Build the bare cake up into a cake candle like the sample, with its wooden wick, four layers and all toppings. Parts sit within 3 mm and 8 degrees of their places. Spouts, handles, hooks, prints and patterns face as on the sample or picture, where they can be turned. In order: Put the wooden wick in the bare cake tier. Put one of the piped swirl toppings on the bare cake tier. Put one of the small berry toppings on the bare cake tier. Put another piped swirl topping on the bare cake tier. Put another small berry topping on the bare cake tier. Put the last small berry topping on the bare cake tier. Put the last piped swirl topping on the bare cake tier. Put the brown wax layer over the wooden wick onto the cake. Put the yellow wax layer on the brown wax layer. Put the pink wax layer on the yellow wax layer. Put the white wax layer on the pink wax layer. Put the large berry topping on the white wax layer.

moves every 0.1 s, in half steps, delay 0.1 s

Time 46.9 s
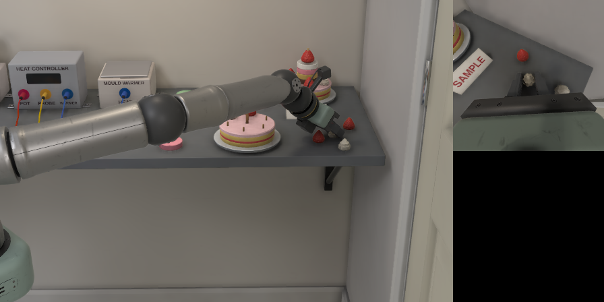C525 R567679654559567544559500420026e469630565

R499496502498500499496
R496472499498502499509
R491444498500508500500
R487424497500520500500
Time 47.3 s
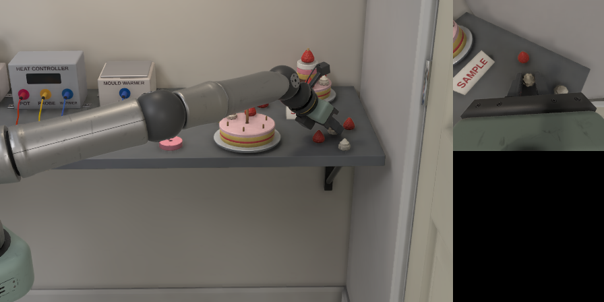C525 R567672654561567542557499418026e469626564

R479422500500530500500
R466436499500536500500
R459456496500538500500e478448510
R453470496500536500500
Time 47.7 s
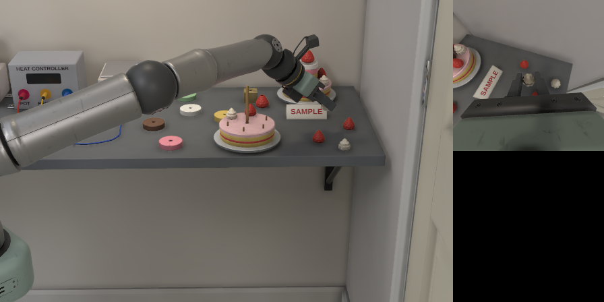C525 R560659654570567525535500406026e465613567

R452476497500536500500
R450476496500538500500
R449476498500538500500
R449476498500536500500
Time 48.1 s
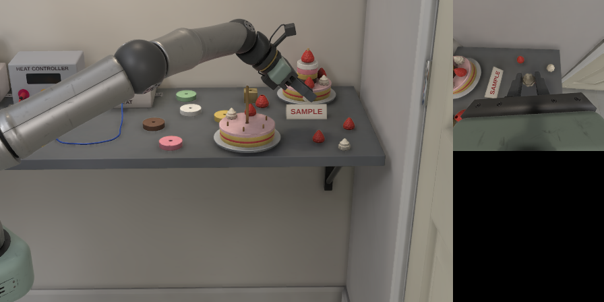C525 R550654653574567508511500401026e461607571

R450478496500536500500
R450478496500538500500
R450480499499538502500
R450486499500536500500
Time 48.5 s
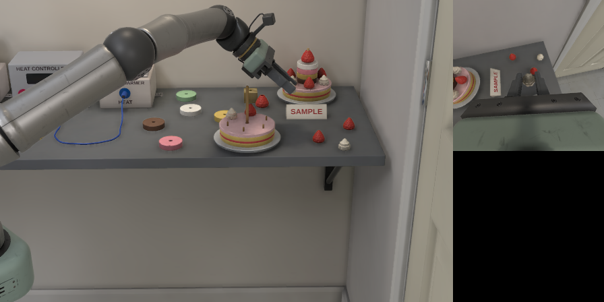C525 R537648652573567484479500402026e453603582

R453498496500536500500
R457522497500536500500
R462546498500534500500
R474560499498528499500
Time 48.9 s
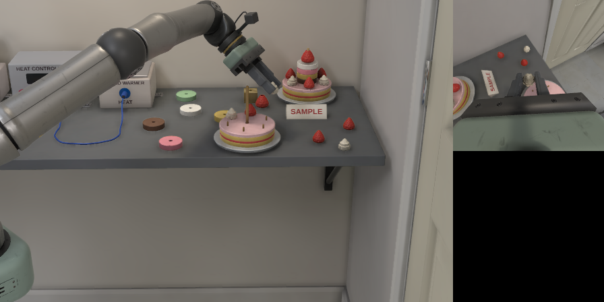C525 R528652652566567466454500411026e449608591

R487562499500518500500
R494542500499508502500
R498516499
R500504500500500500500
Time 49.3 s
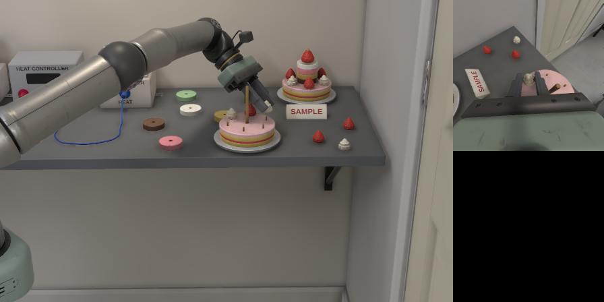C525 R526661652562567459446499416026e448615595

hold
hold
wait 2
R500512500
R500524500
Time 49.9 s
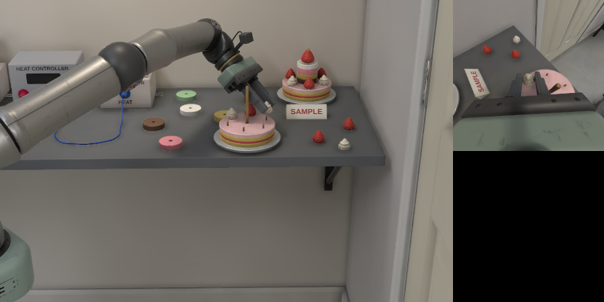C525 R526662652563567460446500416026e448615595

R501528498
R500524500
R500514500
hold
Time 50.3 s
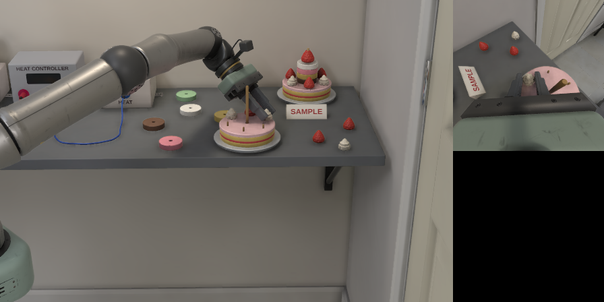C525 R526667651563567459446499416026e449617595

hold
R500502500500500500510
R500502500502500501506
hold
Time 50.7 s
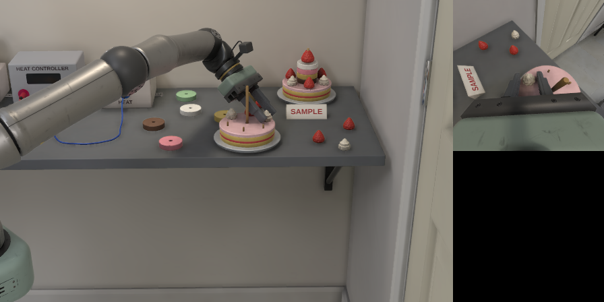C525 R526668651563567460446500416034e449617595

R500500500500500500500
R499488502
R497466503
R504452501502492501500
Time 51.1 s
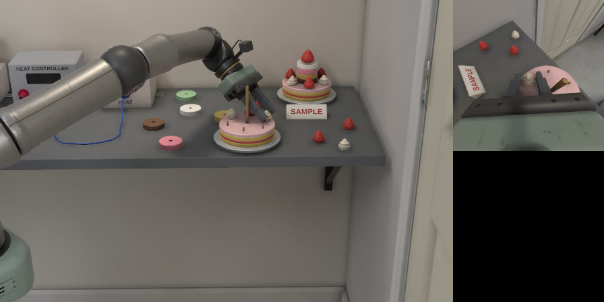C525 R526664652563567460446500416032e448616595

R515452498502480504500
R528454493503472505500
R534458492503470508500
R534462492503468508500
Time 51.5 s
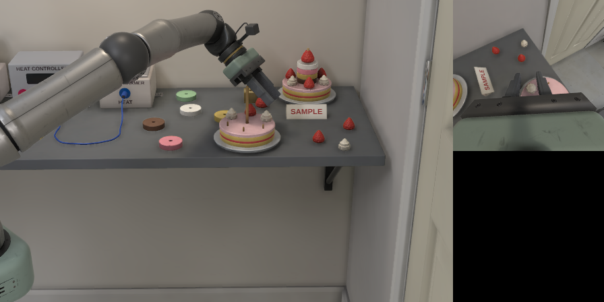C525 R531654651566570473463500407032e452606586

R534464492503466508500
R533460489502468507505
R534462492501468508500
R534464492501466508500
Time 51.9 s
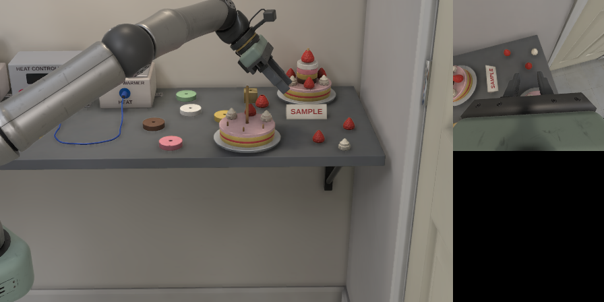C525 R538645649566575491487499401037e455600575

R535464491501466508500
R535466491501468508500
R534472492501468508500
R534486492499468507500
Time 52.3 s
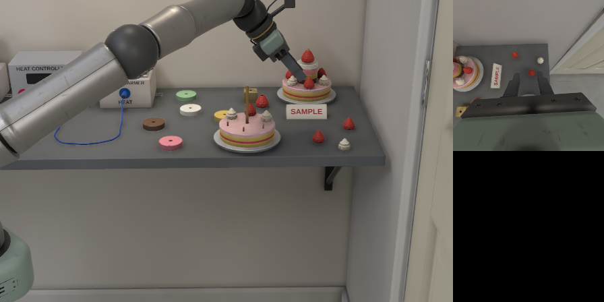C525 R546638647561579508513500401037e458600569

R531502492499466507500
R527532494499470507500
R522566493498476506500
R515590498497482503500e527546478
